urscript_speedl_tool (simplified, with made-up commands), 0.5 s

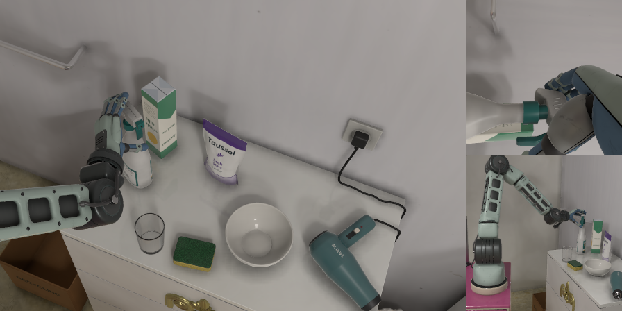R -135 918 661, 56 46 69, -51 -46 72, 81, tips 13 -11 102, 18 90 103, 3 91 105, -10 91 102, -23 88 86. Camera 1132, 6 84 54, 100 -7 0

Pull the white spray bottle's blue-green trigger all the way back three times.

speedl(in_tool([-0.001, 0.013, 0.011, -0.03, 0.01, -0.05]), a=5)
rq_move(0)
set_thumb([0.000, 0.008, 0.004])
set_index([0.000, -0.008, 0.005])
set_middle([0.000, -0.011, 0.002])
set_ring([0.000, -0.011, 0.000])
set_little([0.000, -0.008, 0.005])
